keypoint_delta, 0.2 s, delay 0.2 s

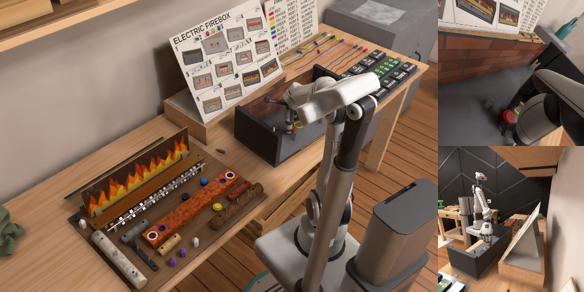R 300 1156 1359, -1 100 0, 33 0 95, 14, tips 22 42 176, 22 89 178, 10 64 89, -15 61 79, -31 59 72. Base. Camera 1199, 0 68 73, 100 0 0

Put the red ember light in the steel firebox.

R500501500499500495502500504t500497500i500502500m500500500r501500500l501499500 B500500500
